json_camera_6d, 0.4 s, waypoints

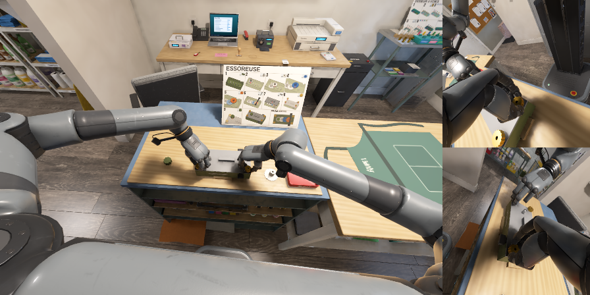R 109 82 639, 1 60 80, -92 -32 24, 16, tips 17 30 123, 25 63 124, 6 62 125, -13 41 58. L -94 71 648, -1 60 80, -82 -46 34, 16, tips 16 -30 123, 25 -62 124, 6 -62 124, -13 -40 60. Base. Head 6 53. Camera 642, 0 -60 -80
{"right": {"position": [0.109, 0.082, 0.639], "rotation": [-0.399, 0.738, -0.544, -0.917, -0.317, 0.243], "gripper": 0.016, "thumb": [0.017, 0.030, 0.123], "index": [0.025, 0.063, 0.124], "middle": [0.006, 0.062, 0.125], "ring": [-0.013, 0.041, 0.058]}, "left": {"position": [-0.094, 0.071, 0.648], "rotation": [-0.574, 0.653, -0.495, -0.819, -0.462, 0.341], "gripper": 0.016, "thumb": [0.016, -0.030, 0.123], "index": [0.025, -0.062, 0.124], "middle": [0.006, -0.062, 0.124], "ring": [-0.013, -0.040, 0.060]}, "base": [0.000, 0.000, 0.000], "head": [0.105, 0.927]}

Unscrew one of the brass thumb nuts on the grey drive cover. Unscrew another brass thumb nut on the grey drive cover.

{"right": {"position": [0.109, 0.081, 0.638], "rotation": [0.269, 0.770, -0.579, -0.963, 0.218, -0.158], "gripper": 0.001, "thumb": [0.019, 0.055, 0.114], "index": [0.024, 0.051, 0.120], "middle": [0.006, 0.049, 0.119], "ring": [-0.013, 0.042, 0.056]}, "left": {"position": [-0.095, 0.072, 0.648], "rotation": [0.069, 0.800, -0.597, -0.998, 0.053, -0.044], "gripper": 0.001, "thumb": [0.020, -0.054, 0.115], "index": [0.024, -0.050, 0.121], "middle": [0.006, -0.051, 0.119], "ring": [-0.013, -0.041, 0.058]}, "base": [0.000, 0.000, 0.000], "head": [0.105, 0.927]}
